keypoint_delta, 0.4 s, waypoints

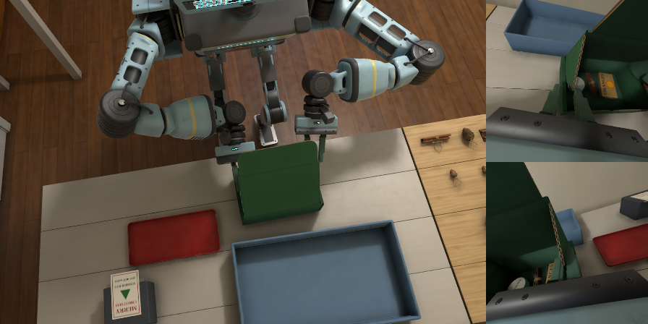R -44 991 310, 13 28 -95, -99 4 -13, 3. L 165 983 394, -1 64 -76, -100 0 1, 27. Base. Camera 1104, -4 93 36, 100 4 0

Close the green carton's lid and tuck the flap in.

R500501499503501501494501500 L579450494437519547448518508 B500500500
